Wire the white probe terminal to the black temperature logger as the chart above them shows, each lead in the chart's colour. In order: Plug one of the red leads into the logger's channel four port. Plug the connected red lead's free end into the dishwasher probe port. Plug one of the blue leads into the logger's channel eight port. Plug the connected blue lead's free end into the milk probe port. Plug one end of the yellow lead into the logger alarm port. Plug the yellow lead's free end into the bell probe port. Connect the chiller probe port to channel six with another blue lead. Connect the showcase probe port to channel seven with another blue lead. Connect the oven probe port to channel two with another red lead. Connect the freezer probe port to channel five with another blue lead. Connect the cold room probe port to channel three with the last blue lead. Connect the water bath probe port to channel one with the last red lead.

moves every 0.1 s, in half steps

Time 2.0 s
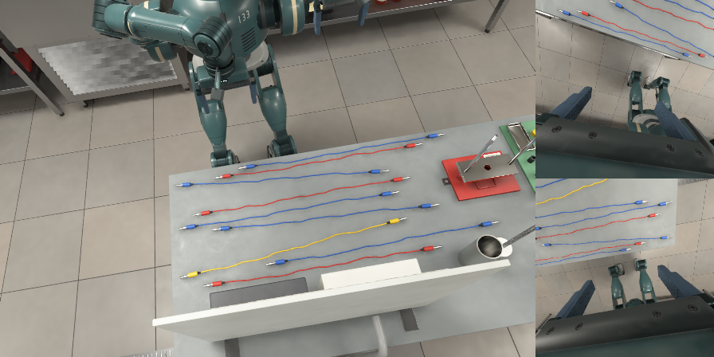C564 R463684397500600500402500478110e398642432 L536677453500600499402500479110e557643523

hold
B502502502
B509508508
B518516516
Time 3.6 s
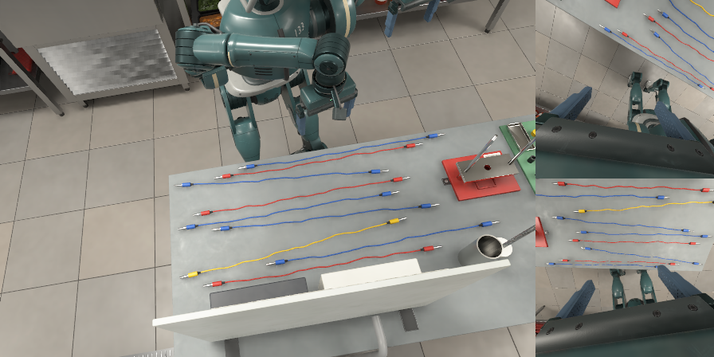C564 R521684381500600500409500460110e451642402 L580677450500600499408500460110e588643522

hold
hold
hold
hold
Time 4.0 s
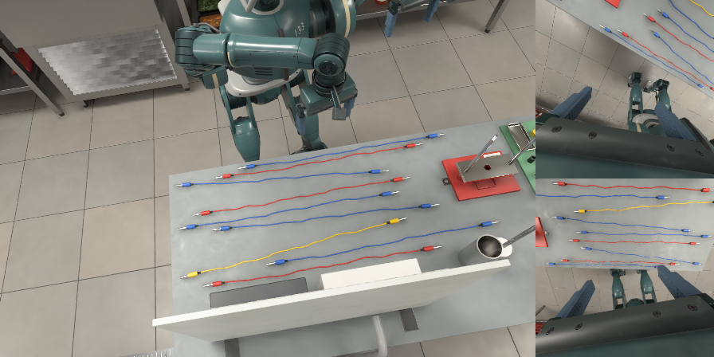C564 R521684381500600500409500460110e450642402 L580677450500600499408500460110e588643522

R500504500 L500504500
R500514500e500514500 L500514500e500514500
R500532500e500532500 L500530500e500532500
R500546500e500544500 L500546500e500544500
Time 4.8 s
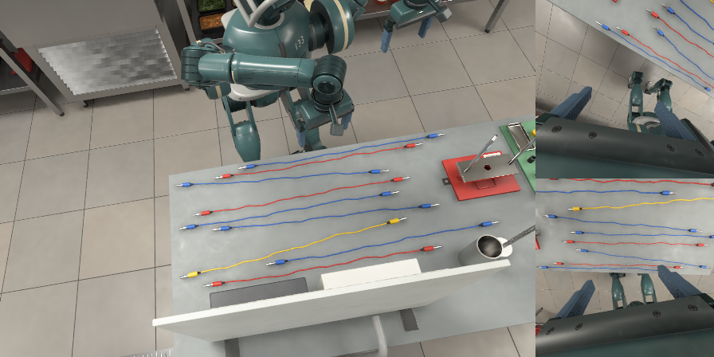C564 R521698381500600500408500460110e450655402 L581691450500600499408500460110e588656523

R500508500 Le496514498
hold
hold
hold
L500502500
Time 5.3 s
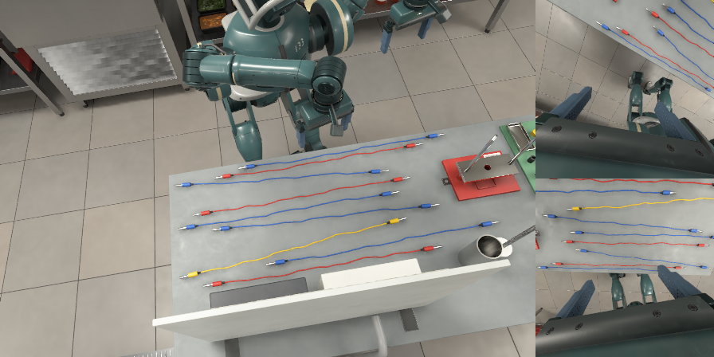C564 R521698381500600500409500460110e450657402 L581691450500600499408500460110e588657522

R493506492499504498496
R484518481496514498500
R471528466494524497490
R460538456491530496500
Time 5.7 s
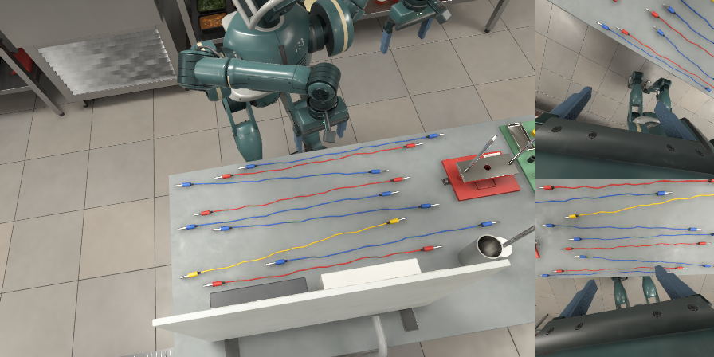C564 R518702377501600498405500468100e446657401 L581692450500600499408500460110e588658522

R454542450490534494494
R452546447488536495500e453500495
R452546447489536497494e460500498
R451544448489536497500e462504495
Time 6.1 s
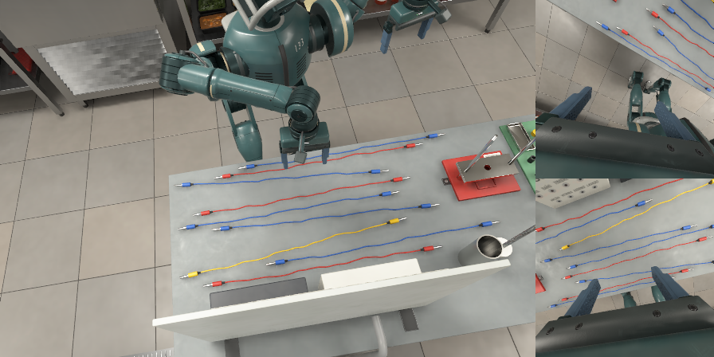C564 R508711366503599489400502493088e437657399 L581692450500600499408499460110e588657522

R451544448487536498495e462518483
R451546448487536498500e460530472
R451546448488534500493e466532474
R451544448489534502500e470532476
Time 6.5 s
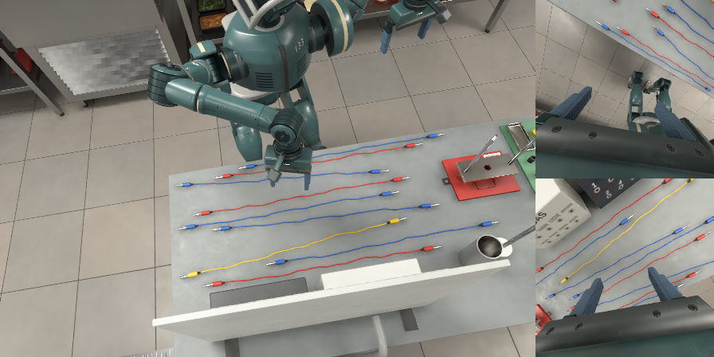C564 R498720355500598480402504519076e429662395 L581692450500600499408500460110e588657522

R449546449488536503494e473530478
R449546449488536503500e475534477
R449546449488536503494e476540475
R448546447488536503500e480542474
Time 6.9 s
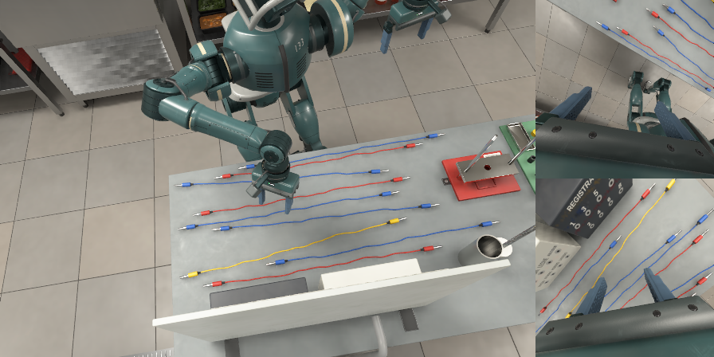C564 R487730344493596473410505544064e423670390 L581692450500600499408499460110e588658522

R448544447489536504494e486532480
R447544450488536507500e491534480
R447546450488536507494e495538480
R447546450490536506500e495542480
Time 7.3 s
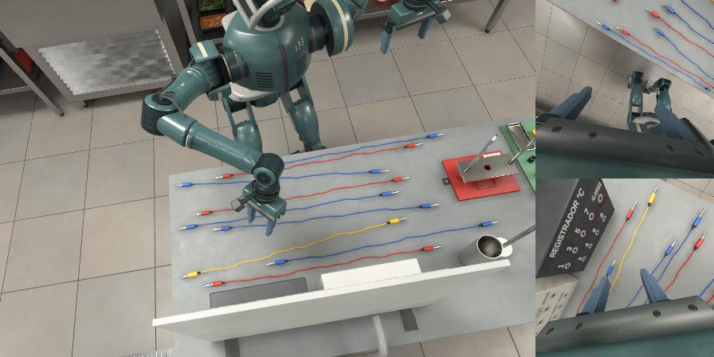C564 R477739333481593469424507565052e421677385 L581692450500600499408500460110e588657522

R446544451491536508494e500542479
R448544451491534508500e505538481
R446546451490536511494e510538482
R446544451490536511500e516536484
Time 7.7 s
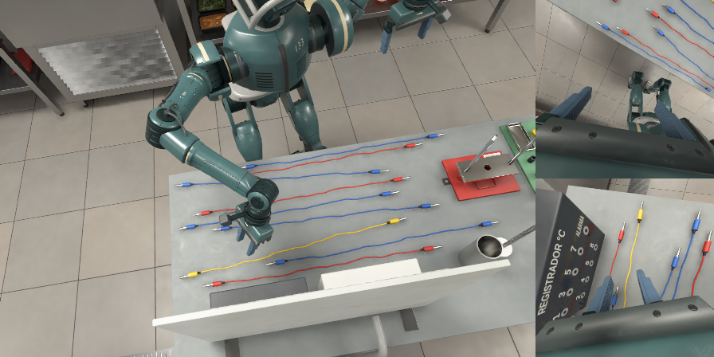C564 R465749323468590469444508582040e422686381 L581692450500600499408500460110e588657522

R447544453492534510494e519540482
R448544451492534510500e525542483
R449544453493536511494e532546483
R448544454493536511500
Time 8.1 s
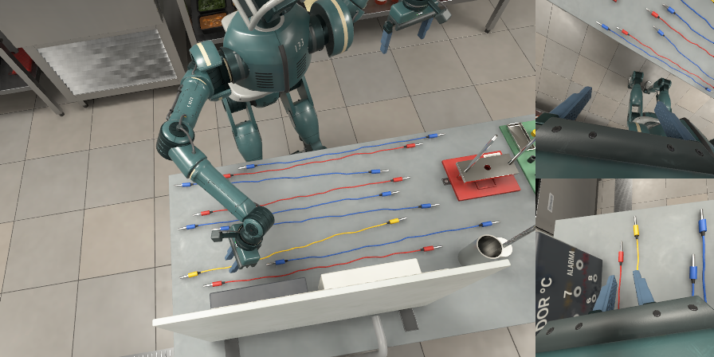C564 R454758312454585475466509594028e427695378 L581692450500600499408500460110e588658522

R452540458494532510496
R459532466496526509500
R474522476499516505500
R488510488499506503500
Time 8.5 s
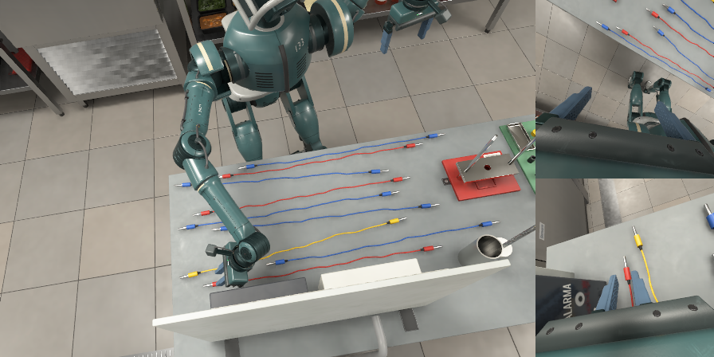C564 R446766305445582483485510598024e436704375 L581692450500600499408500460110e588657522

hold
hold
R493530500498492501500e479512500
R483558498498486501500e465526500
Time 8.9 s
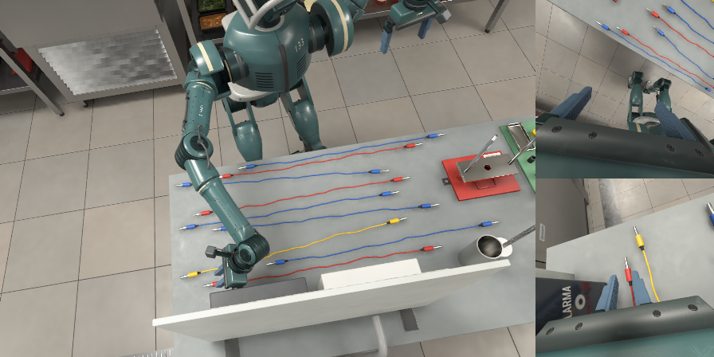C564 R445768305444581482483510598024e435705375 L581692450500600499408499460110e588657522

R483562498500488500500e474528499
R492542498e491520501
R500524500
R500508500
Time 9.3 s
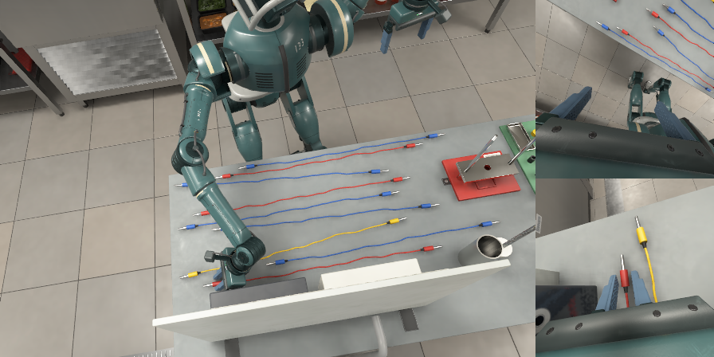C564 R443777304445581479478511597024e432710375 L581692450500600499408499460110e588658522

hold
R500502500499500498476
hold
R499502498500500500500
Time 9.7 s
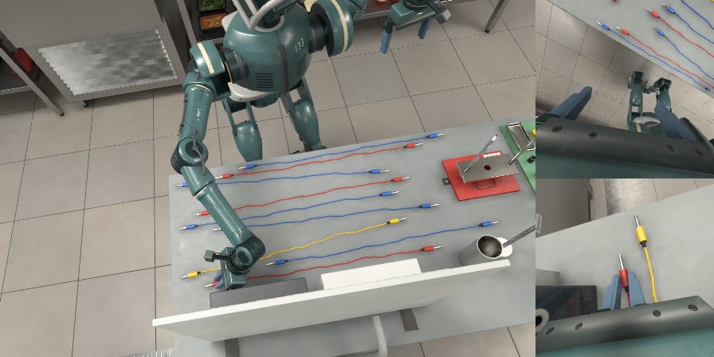C564 R443778305446581479478511597013e432710375 L581692450500600499408500460110e588658522

hold
hold
hold
hold
R506480506500494500500
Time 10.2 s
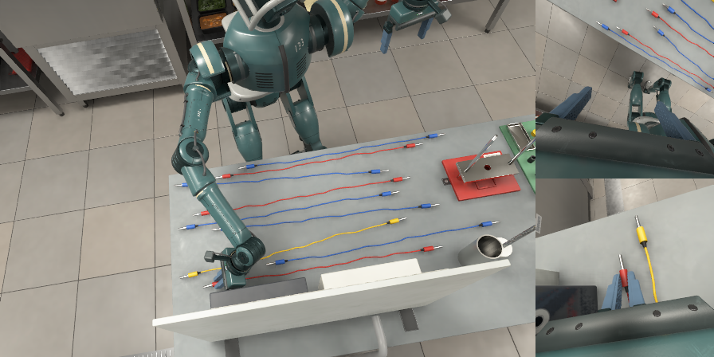C564 R443777305446581479478511597012e432710375 L581692450500600499408500460110e588658522

R514460512500488500500
R522442517500478500500
R529444522503468501500
R530460519504464500500
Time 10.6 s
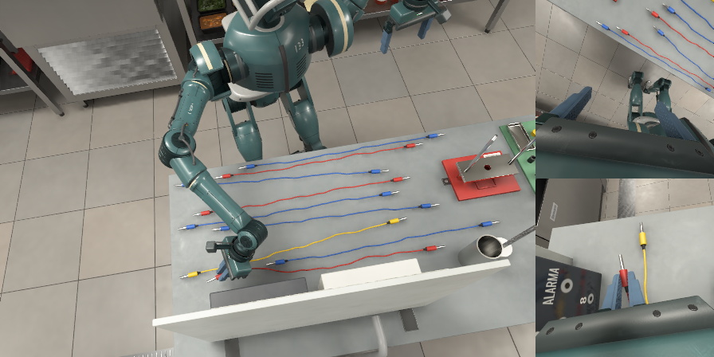C564 R448766309450581469460510591012e425702377 L581692450500600499408500460110e588658522

R530478515504464502500
R529490513504462502500
R529492513504462502500
R528492516504462502500
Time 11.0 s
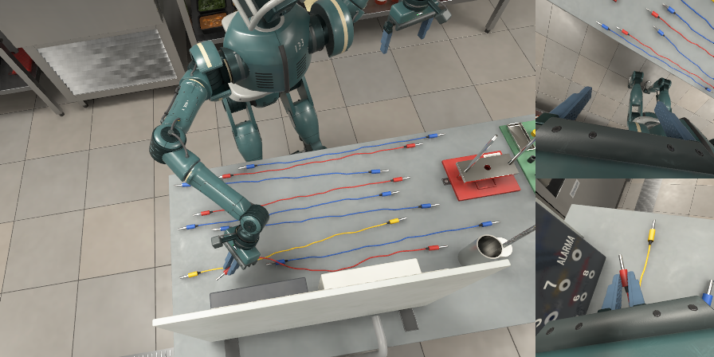C564 R454764312459581459437507577012e420698378 L581692450500600499408500460110e588658522

R527490514503462501500
R528492516503462501500
R527492514504462502500
R530492515502462503500
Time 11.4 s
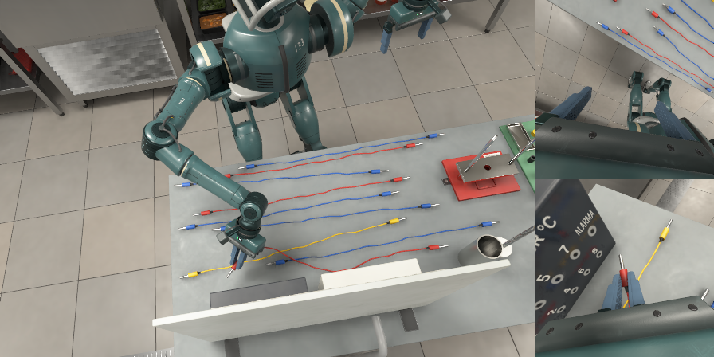C564 R460762315471582450418505556012e415696380 L581692450500600499408500460110e588658522

R530490515502462503500
R531490517502462503500
R528492516502462503500
R531492517501462502500
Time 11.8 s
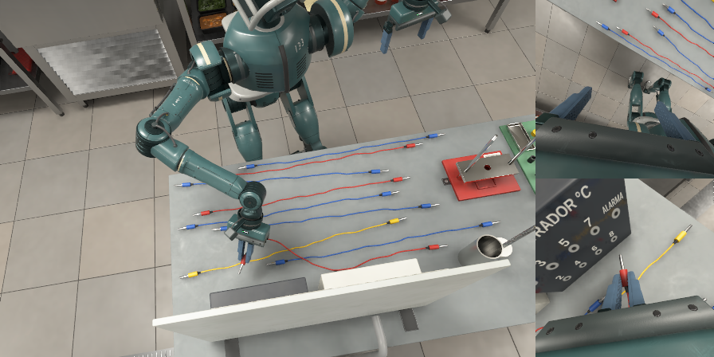C564 R466760318483581444405502531012e411694382 L581692450500600499408500460110e588658522

R531490517501462502500
R530492512502462503500
R532496507502462503500
R536504490501462502500e502498499
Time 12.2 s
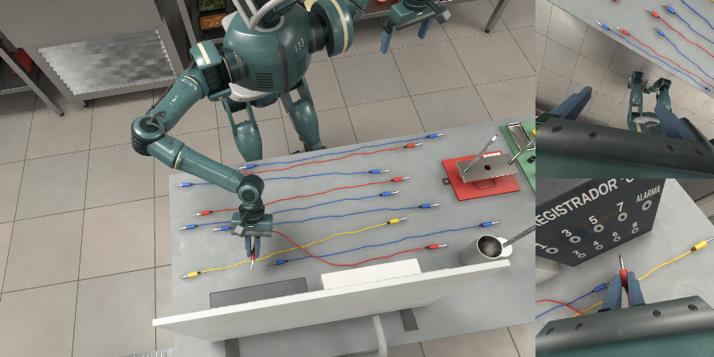C564 R473758320498582442400500504012e408694383 L581692450500600499408500460110e588658522

R540514477500464500500
R534538471500470500500
R526556473500480500500
R514552476
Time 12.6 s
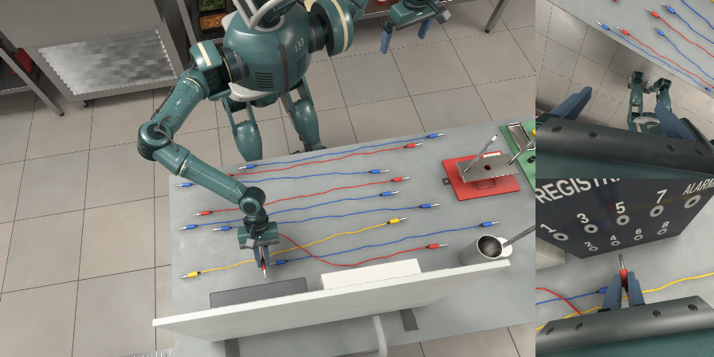C564 R479767315508582443401500485012e412697381 L581692450500600499408500460110e588657522

R507532480
R502514487
hold
hold
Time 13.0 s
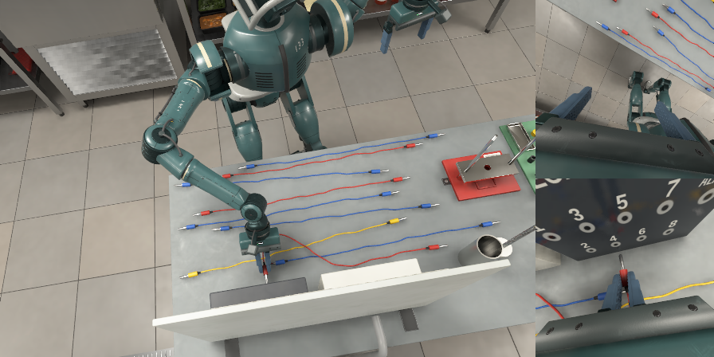C564 R480770312508582443401500485012e414699379 L581692450500600499408500460110e588657522

hold
R500500500500498500500
hold
hold
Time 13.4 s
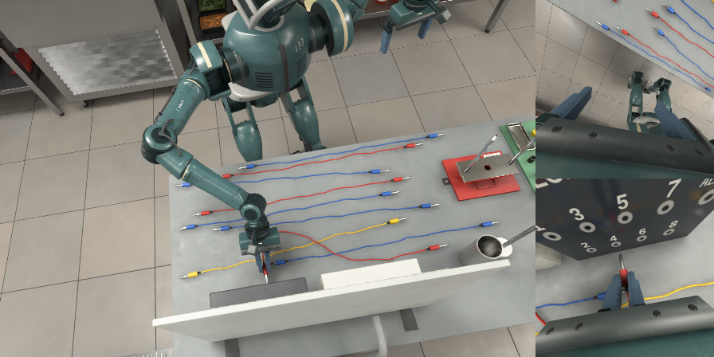C564 R479770312509582443401500485012e414699379 L581692450500600499408500460110e588657522

hold
hold
R505498492500502500500
R511496484
R510496478
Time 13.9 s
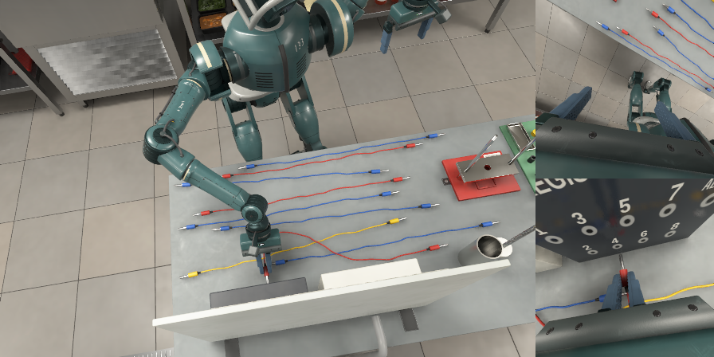C564 R481769311508582443401500485012e415700379 L581692450500600499408500460110e588657522

R506500475
R504500475
R504500472
R505498469
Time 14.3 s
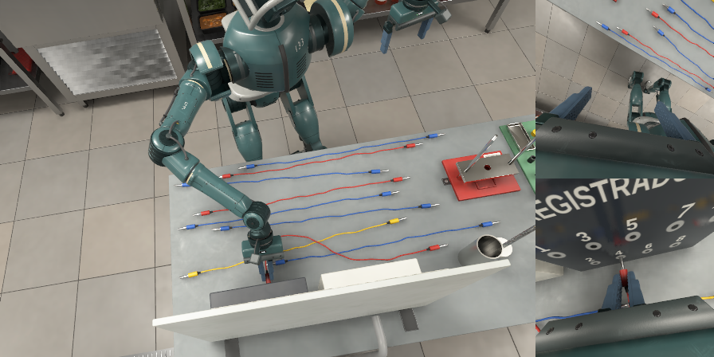C564 R482769305508582443401500485012e419701378 L581692450500600499408500460110e588657522

R506500466
R505500462
R505500462
R504500467
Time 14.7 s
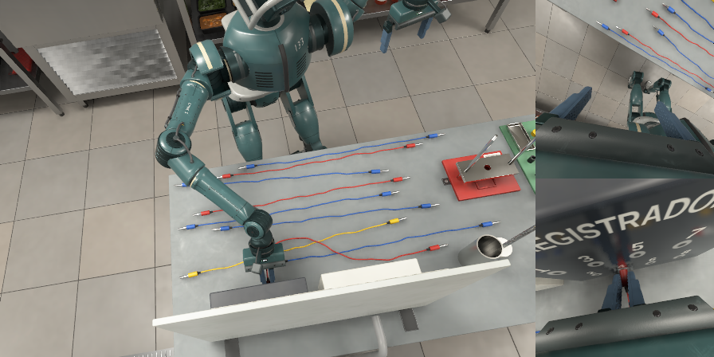C564 R483769300508583444401500486012e423703377 L581692451500600499408500460110e588657522

hold
hold
hold
R500498493
R498498501
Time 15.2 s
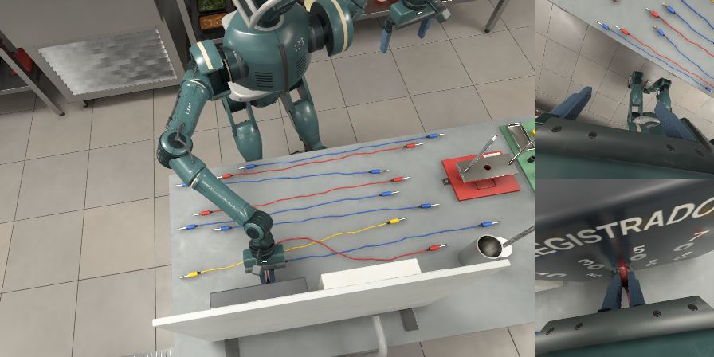C564 R483769300508583444401500485012e423703377 L581692450500600499408500460110e588657522

R499498503
hold
R501498502
hold
R501498502500500500512
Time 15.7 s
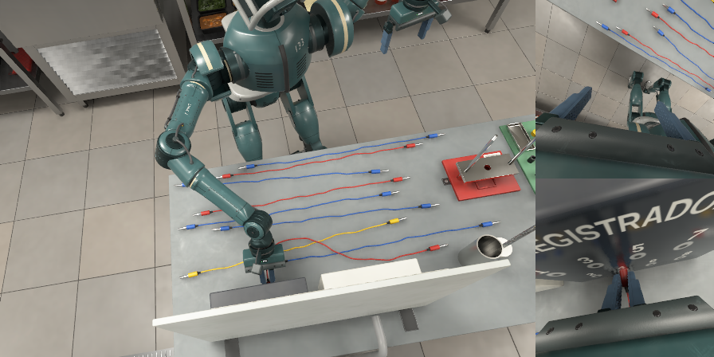C564 R483769300508582443401500485012e422702377 L581692450500600499408500460110e588657522

hold
hold
hold
R498500501 L502502499500498500494
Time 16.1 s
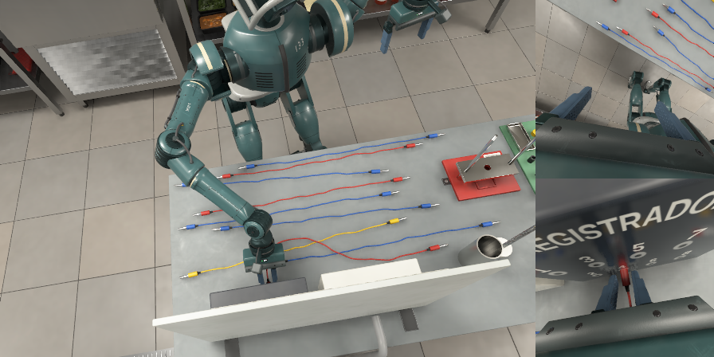C564 R483769300508582443401500485024e422702377 L581692450500600499408500460110e588657522

R499494505 L509508492496492498500
R497486511 L521518485491484496486
R497480518 L532526479486476492500
R497476523 L539532475484470489488
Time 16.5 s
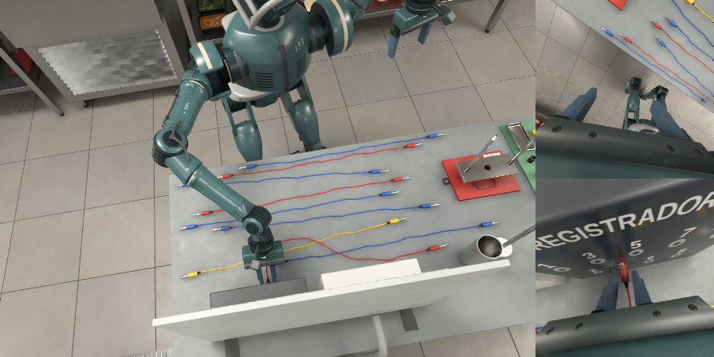C564 R482767303508582443401500485024e420701378 L585695447503600494413500451094e589659523

R500474528500498500500 L542534473484468489500
R500474532500496500500e480478509 L544534472484466489488
R503476537500492500500e477476511 L544534472483466487500
R506480543500490500500 L545534474484466484487e502502499
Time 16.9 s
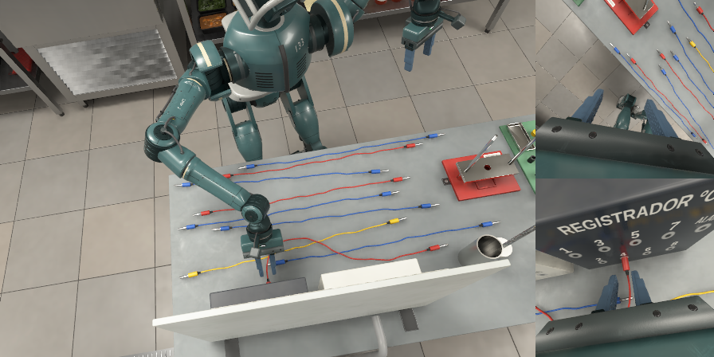C564 R482761309510582443402500482024e416696380 L594702441514598485428500431073e589659524

R506482545500488500500 L545532474485468483500e503500494
R508482546502488499500 L545534474488468484488e506500487
R508480546502488499500 L546532475488468484500e509500481
R510482548501488502500 L544534476490468483488e516504476
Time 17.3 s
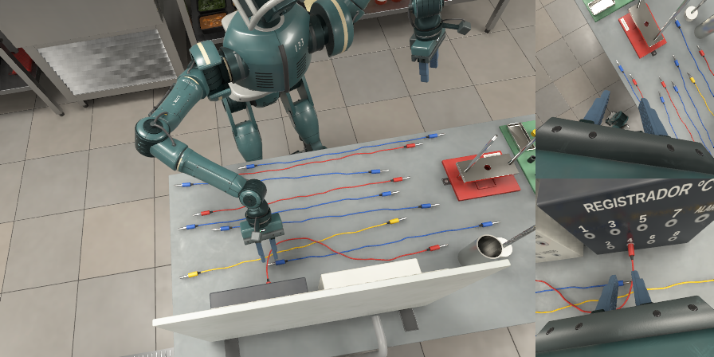C564 R484757319515582444403500474024e410694382 L603709436530594481446500416052e591659521

R508480546501488502500 L544532476489466481500e517504469
R508482546502488499500 L544532476491466480487e515504463
R507480547502488499500 L545532478493468481500e514500457
R508482546500488500500 L543532479493468481492e517504453
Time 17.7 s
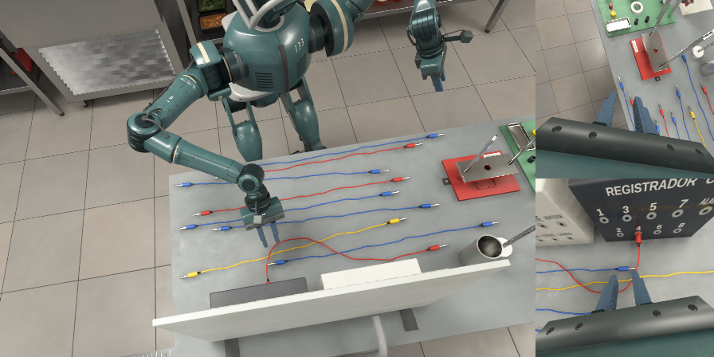C564 R485753329520582446406500465024e406691384 L613716431546587485468500405030e594660514

R508484537500488500500 L537526480494474482500e519510457
R506490529 L529520486497480488500e518514464
R503492517500496500500 L516510491498488492500e511508480
L506504499
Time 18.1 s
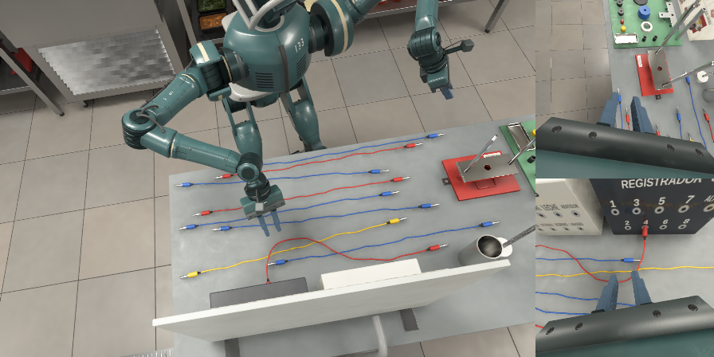C564 R487750335523582447408500460024e403690386 L619721428556582491484500401024e597662506

hold
hold
hold
hold
B500500497
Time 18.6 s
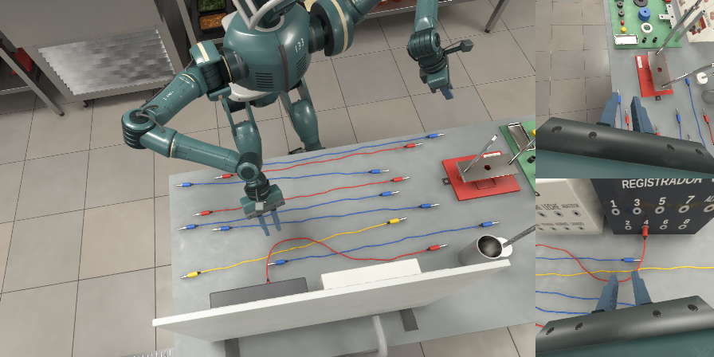C564 R486750336523582447409500460024e403690386 L619721428557582491484500401024e598662506

B500502486
B500504472
B500506457
B500507445
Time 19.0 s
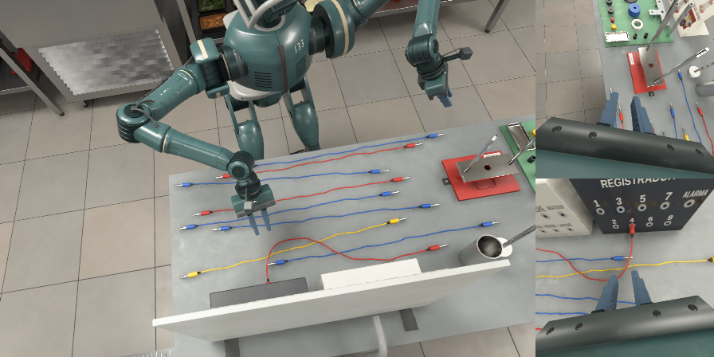C564 R477750336519582446406500466024e398690393 L616721419556582487477500403024e600662499

B500509435
B500510428
B500510425
B500510425
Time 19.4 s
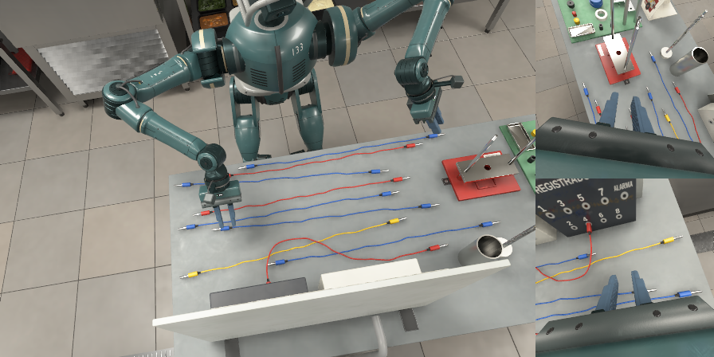C564 R450750342508582443401500486024e384690413 L603721395552582476458500409024e604662476

B500510428
B501509435
L500500500 B501507446
B500506458
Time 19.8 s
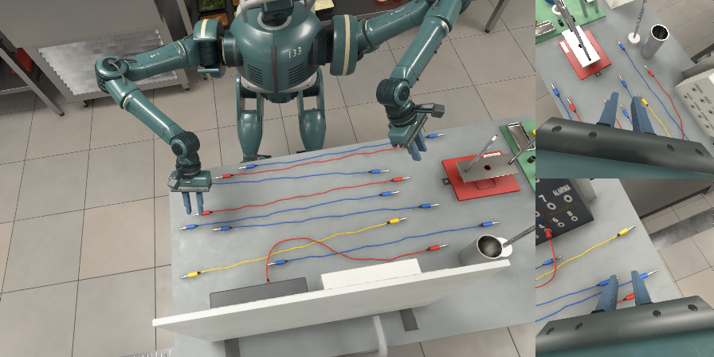C564 R426750352497582442400500505024e375690435 L587721375546582466441500419024e603662454

B500504472
B500502486
hold
hold
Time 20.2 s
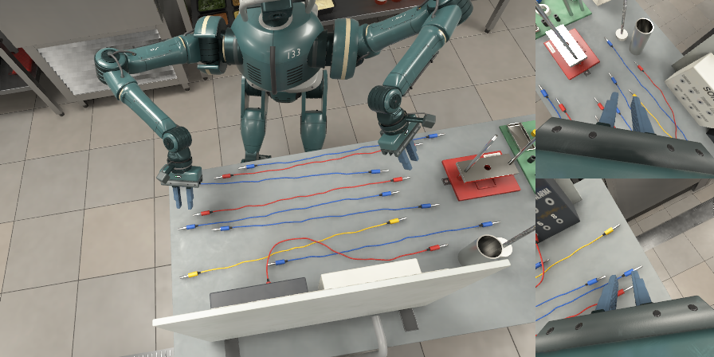C564 R420750356494582443401500511024e373690441 L581721370545582464437500423024e602662448

hold
hold
hold
hold
L504500500500498500500
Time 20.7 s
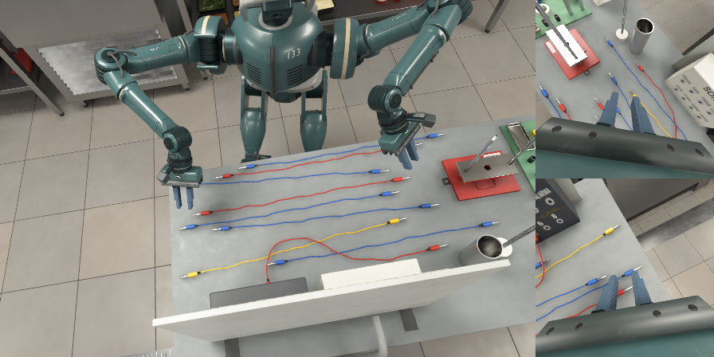C564 R420750356494582443401500511024e374690441 L581721370544582464437500423024e602662448

L511498503498496501500
L521496504498494504500
L530494508496490505500
L538496510496486505500
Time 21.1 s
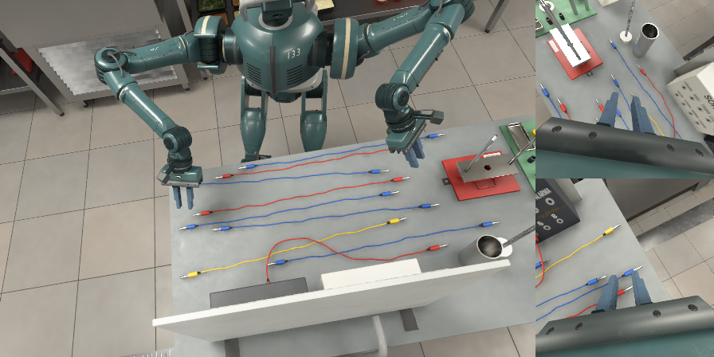C564 R420750356494582443401500511024e374690441 L586720371544582464442496419024e604664451

L545498513497484506500e519512528
L551500516496482509500e522516533
L556502520494482510500e527524535
L560506523494480510500
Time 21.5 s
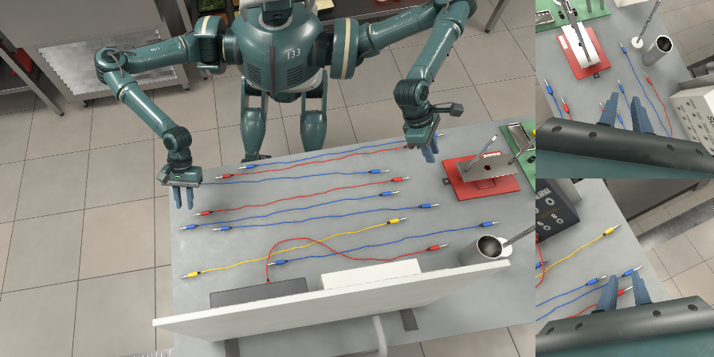C564 R420750356494582443401500511024e374690441 L598720375543584467453490412024e609668457

L560514523496478514500
L558522524496478516500
L554528524497478518500
L546536524497478518500
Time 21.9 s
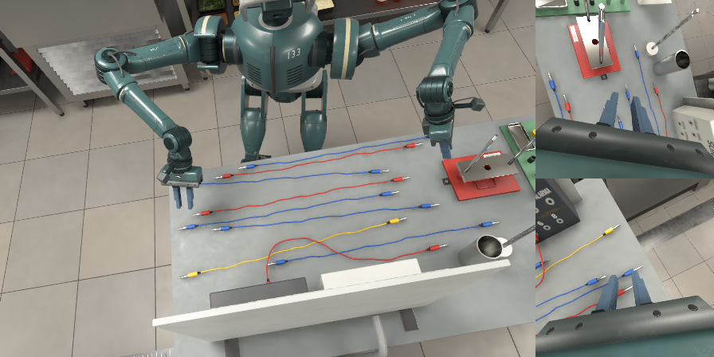C564 R420750356494582443401500511024e374690441 L609725380537588471469482407024e617677465

L537544520498480520500e528560520
L528552516499482522500e531572517
L518558510502486522500e526574505
L504562502503490521500e522574494
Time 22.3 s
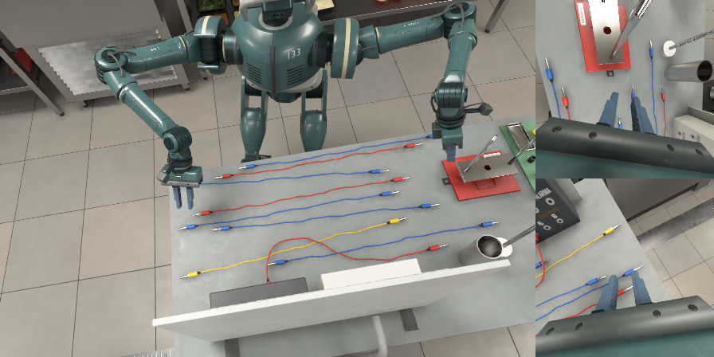C564 R420750356494582443401500511024e374690441 L615736383525593474483478404024e623691468

L488564495503492521500e517574481
L474560487505496520500e513572474
L462556478505500520500e507568461
L452552473505504516500e502562452
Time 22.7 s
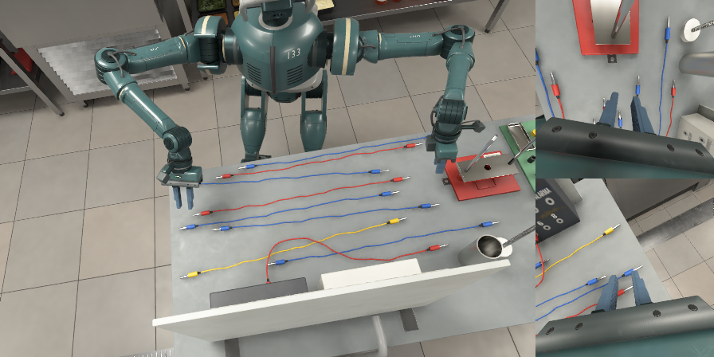C564 R420750356494582443401500511024e374690441 L608749379512597478488479403024e625706463

L440544465505508513500e495556445
L437536463505510509500e490546439
Re502494499 L430526460504512507500e485534435
L427516459504514502500e483522431
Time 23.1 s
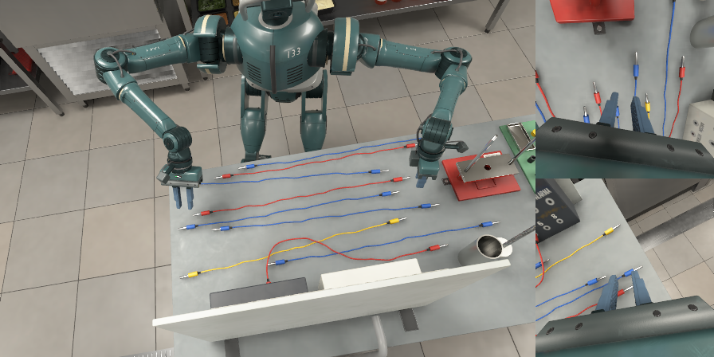C564 R420751356494582443401500511024e374690441 L595756372504598481482482403024e624716451

L425502456502516496500e477510425
L429498458502514492500e473498426
L440498465503512489500e471488431
L448496470505508485500e468482433
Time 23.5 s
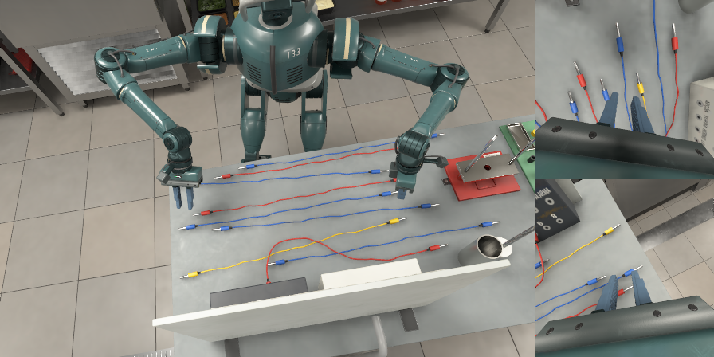C564 R420751356494582443401500511024e374690441 L581756363509598483472486405024e618717436

Re501498502 L460496475507504480500e465474437
L472496477506500475500e462466443
L483490480504498475500e463466450
L490484483502496476500e467464459
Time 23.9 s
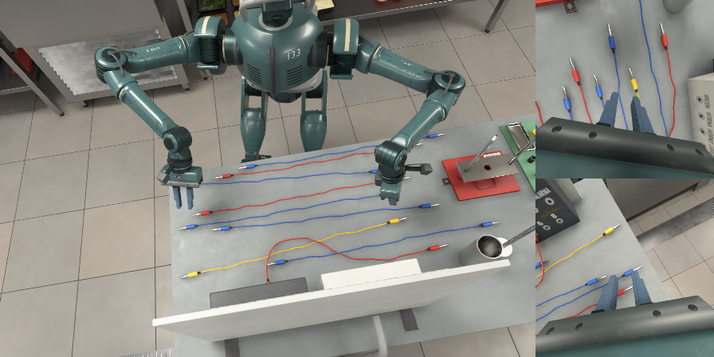C564 R420750356494582443401500511024e374690441 L575754358526596487470495405024e611710424

L495482484501494474500e467464464
Re497508499 L502478483499494475500e468462470
L503476485497494476500e472462477
L506474487496494477500e475464482
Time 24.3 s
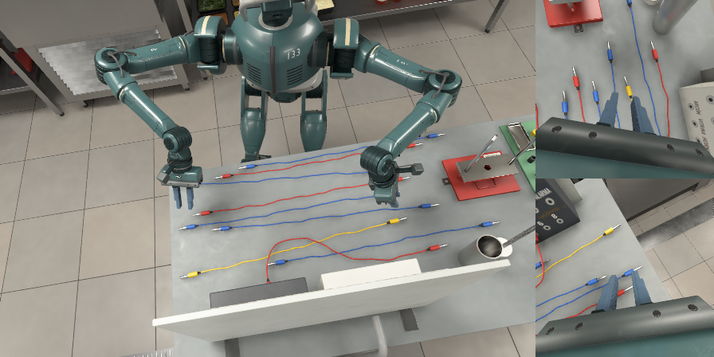C564 R420750356494582443401500511024e374690441 L575749355543589488474500403024e604702417

L508474490497494479500e477468485
L509476492497496483500e483472491
L508480493496496486500e483476491
L504484495497496490500
